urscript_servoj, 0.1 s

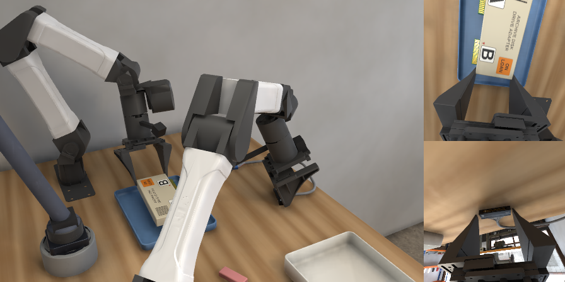R joints 37 48 61 58 110 53, 472 -16 814, 38 -13 -91, 31 95 -1, 70. L joints 23 -22 144 51 72 111, 212 136 851, -1 -33 -94, -100 6 -1, 69. Camera -42 -716 1379, 39 81 -45, 90 -44 -2
servoj([0.6538, 0.8381, 1.0609, 1.0049, 1.9153, 0.9237]) # right
rq_move(17) # right
servoj([0.4040, -0.3833, 2.5124, 0.8858, 1.2605, 1.9366]) # left
rq_move(20) # left

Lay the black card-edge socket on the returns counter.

servoj([0.4041, -0.3859, 2.5156, 0.8782, 1.2614, 1.9389]) # left
rq_move(54) # left
